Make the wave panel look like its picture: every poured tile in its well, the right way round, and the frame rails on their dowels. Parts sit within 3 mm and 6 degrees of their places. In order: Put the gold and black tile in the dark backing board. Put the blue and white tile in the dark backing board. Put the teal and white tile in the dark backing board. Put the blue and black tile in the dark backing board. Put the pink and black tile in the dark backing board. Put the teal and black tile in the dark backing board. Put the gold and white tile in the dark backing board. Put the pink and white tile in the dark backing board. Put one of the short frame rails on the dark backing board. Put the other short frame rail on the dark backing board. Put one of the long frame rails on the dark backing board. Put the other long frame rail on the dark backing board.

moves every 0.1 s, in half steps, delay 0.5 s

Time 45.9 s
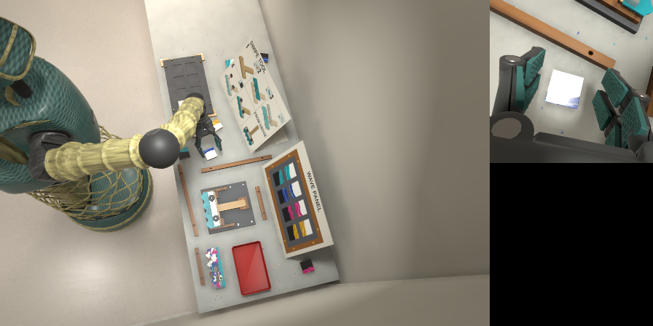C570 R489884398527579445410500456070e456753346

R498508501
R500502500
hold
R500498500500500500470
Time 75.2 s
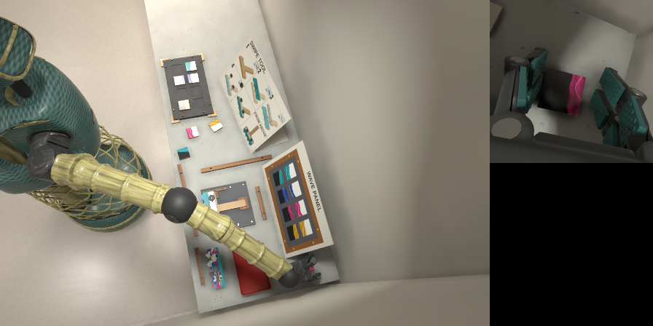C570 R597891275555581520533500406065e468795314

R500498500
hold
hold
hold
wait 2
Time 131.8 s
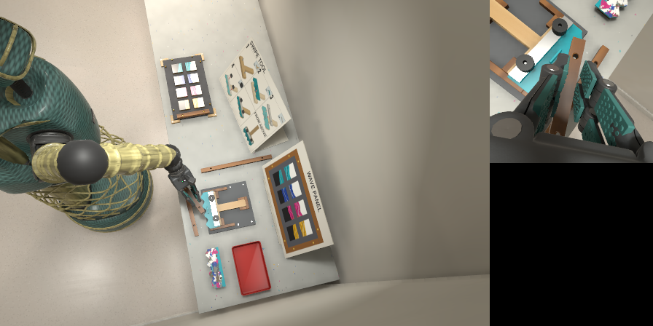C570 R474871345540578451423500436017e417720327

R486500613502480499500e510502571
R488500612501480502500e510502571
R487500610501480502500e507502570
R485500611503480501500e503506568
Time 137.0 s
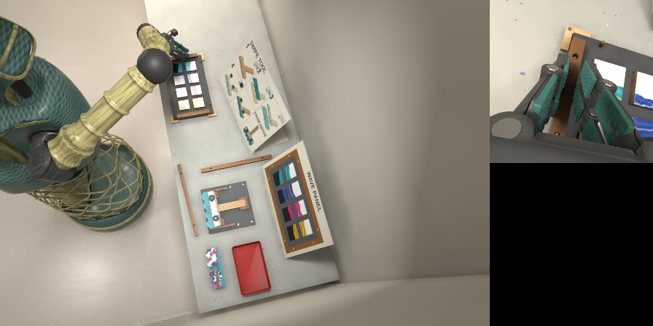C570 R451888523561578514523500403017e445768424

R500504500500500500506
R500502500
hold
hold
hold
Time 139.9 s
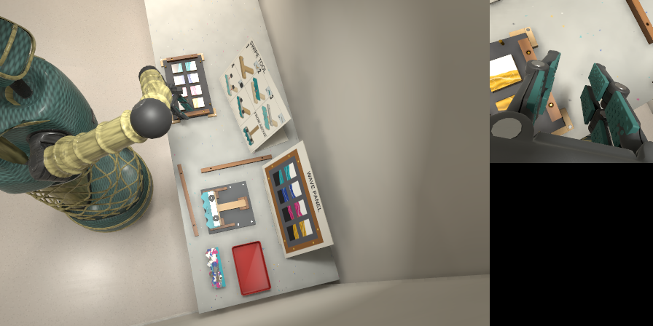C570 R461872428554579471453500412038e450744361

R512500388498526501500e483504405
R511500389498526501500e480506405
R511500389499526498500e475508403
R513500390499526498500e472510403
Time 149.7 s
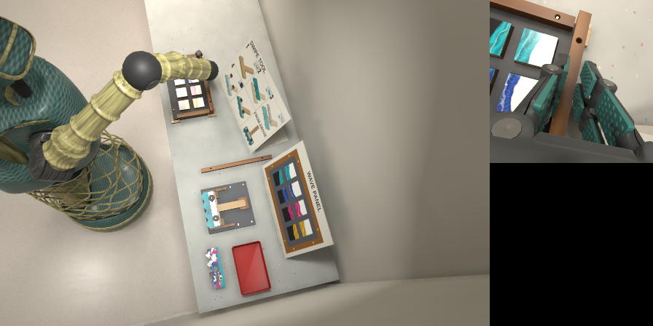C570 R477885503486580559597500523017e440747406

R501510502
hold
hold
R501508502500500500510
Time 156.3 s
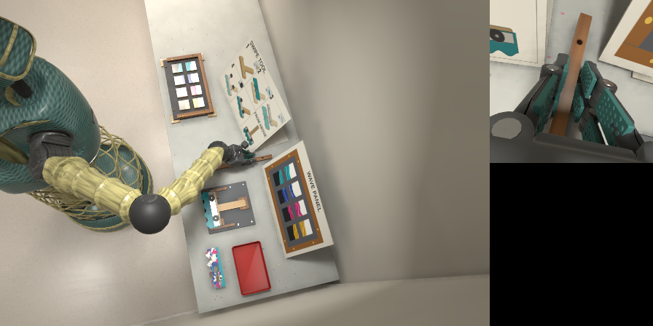C570 R533887389562577516525500403017e449765301

R404476504498492501500e458480465
R403494528498484501500
R409500554501476502500
R415502572501468502500e500492512
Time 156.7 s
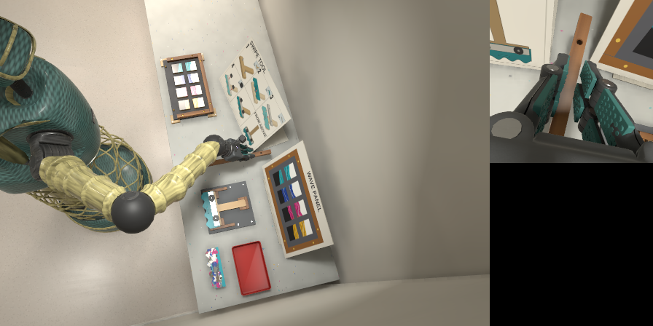C570 R527869388562577516525500403017e438752298

R420502580499464503500e508492521
R425502585499462503500e514490531
R428502587501462502500e516488539
R432500589502462499500e518488545
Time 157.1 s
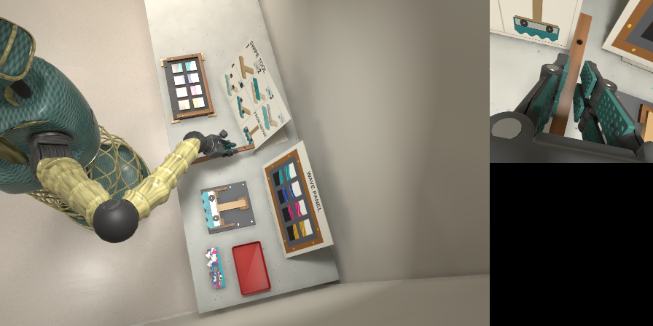C570 R505866396559577524538500408017e432749293

R433500591500462500500e517488553
R434500593501460502500e519486559
R434502593501460502500
R436502592501460502500
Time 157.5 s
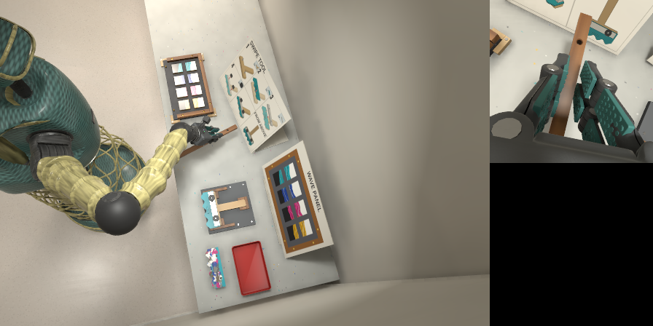C570 R489866415550578539562499421017e435747300

R436500592500460500500
R435500590500462500500
R433500591503460501500
R435502590501460502500
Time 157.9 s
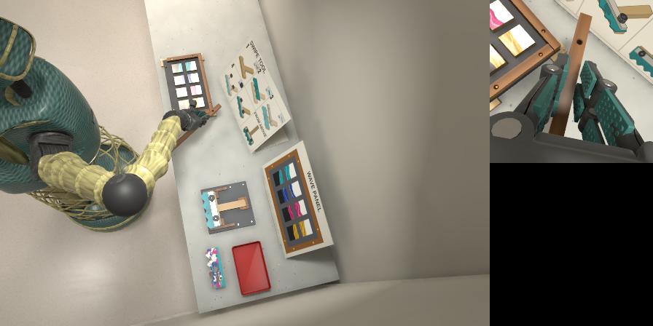C570 R477866432539578549579499439017e439743313

R435500590501462502500
R433500591501462502500
R435502590500460500500
R437504589500462500500
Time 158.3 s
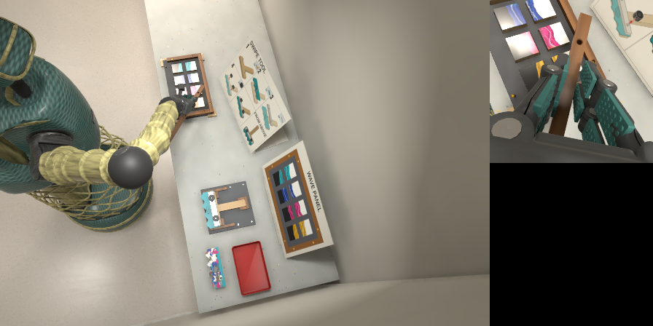C570 R462866454521578559595499468017e441738331

R437510586501464502500
R442522579501466502500
R451534566503470501500
R464550549502478499500
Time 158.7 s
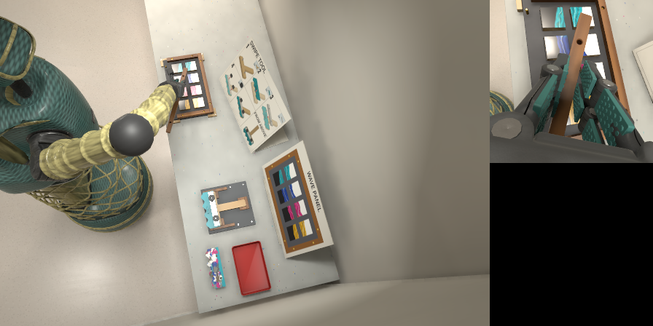C570 R450866471505578562600499492017e439732354

R476560530500486500500
R487552517501492502500
R494536506
R498518501
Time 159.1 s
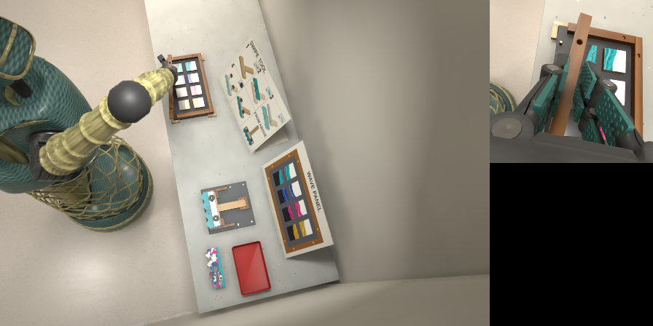C570 R437872490489578562598500519017e439734375

hold
R500500500
hold
hold
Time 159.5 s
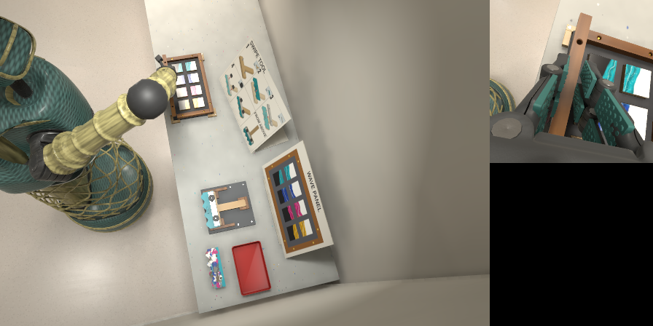C570 R435882493485578561597500524017e448745380

hold
R499500498
R501500497
hold
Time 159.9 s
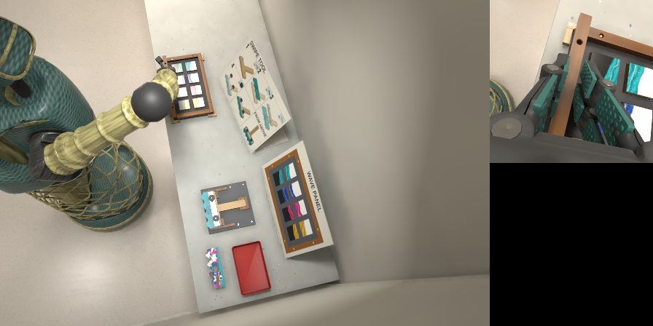C570 R435882493485578561597500523017e449746379

R500500500
hold
hold
R499506503
R499510505500498500500
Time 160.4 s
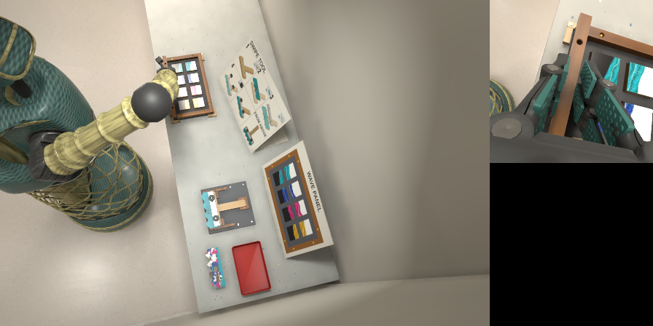C570 R435882493485578561597500523017e449746379

R498510504
R498506501
R498506501
R500508500
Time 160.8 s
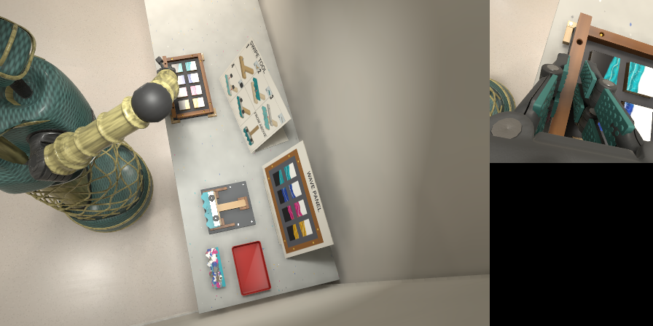C570 R435883493485578561597500523017e449746379

R500510500
R500510500
R501512502
R501512502
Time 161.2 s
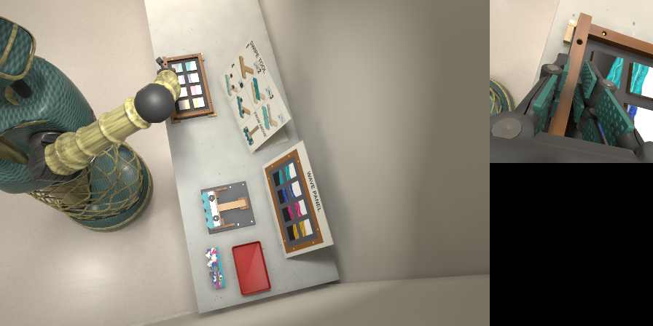C570 R434885493485578561597500524017e451748380

R498510501
R498510501
hold
hold
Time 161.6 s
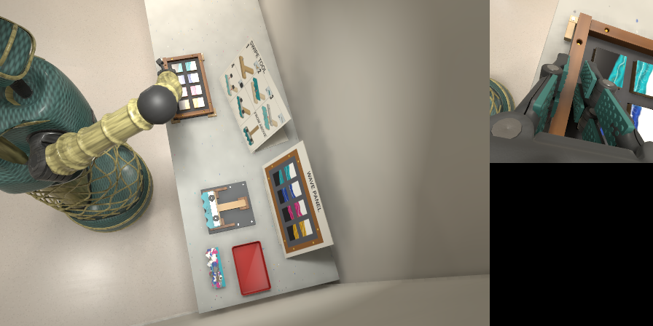C570 R435888493484578561597500524017e453751380

R498512501500500500510
R498512501500500500506
hold
R501502502
R498490501
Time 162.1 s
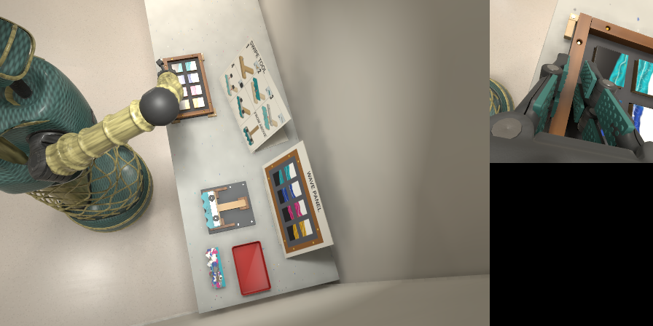C570 R435888493485578561597500524017e454752379

R498468501
R498444492500500500540
R495424480500500500540
R492420463500498500540
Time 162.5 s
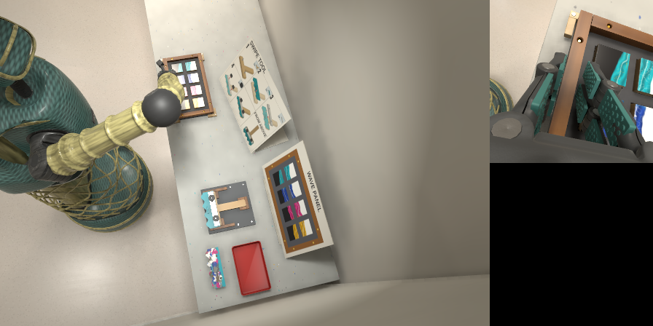C570 R435889493485578561597499524023e455754379

R491424445498500501538
R489432434
R487438431
R487450440500498500500
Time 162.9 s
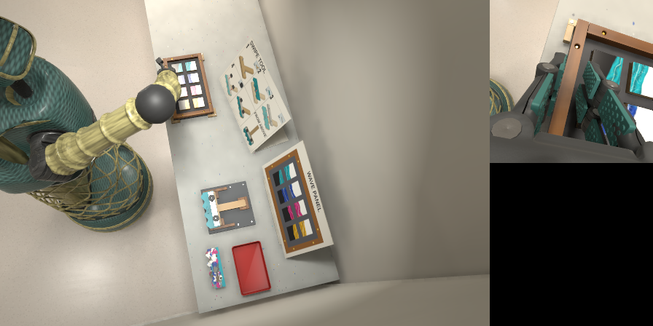C570 R434878491485577561597499524052e445741378

R493466457
R496484477
hold
R499500498
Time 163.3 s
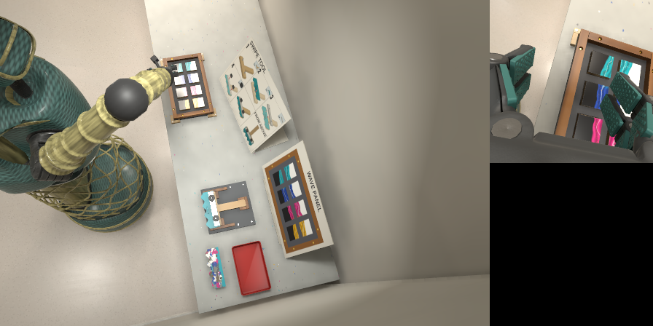C570 R432863478485578561597500524090e430725367

R502500499
hold
hold
hold
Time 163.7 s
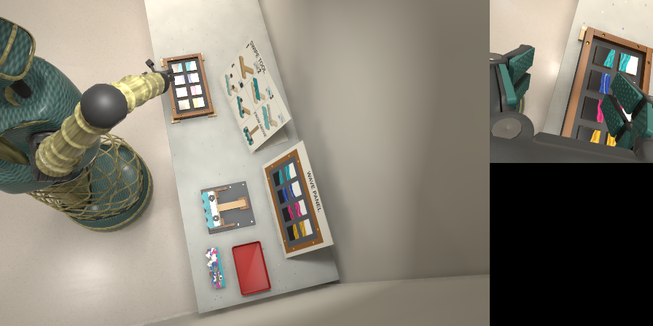C570 R430858472485578561597499525090e424720362

hold
hold
hold
hold
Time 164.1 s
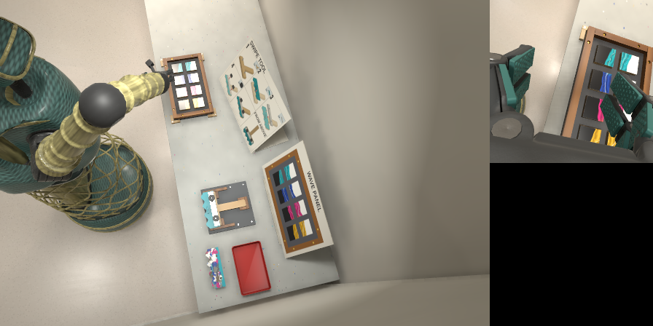C570 R431858472485578561597500525090e423720362

R498500501
hold
hold
hold
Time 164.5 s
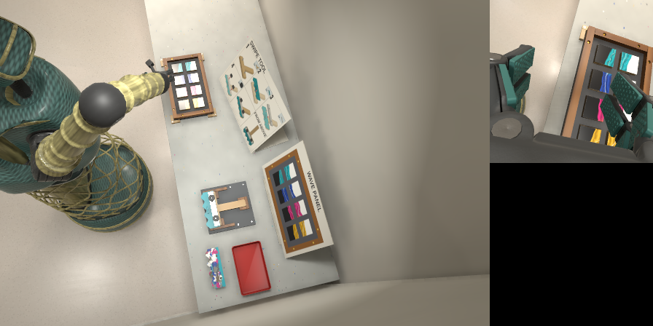C570 R431858472485578561597500525090e423720362

hold
hold
hold
hold
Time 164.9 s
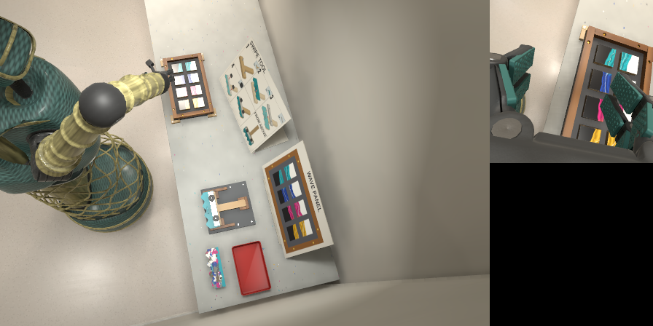C570 R431858472485578561597500525090e423720362

done
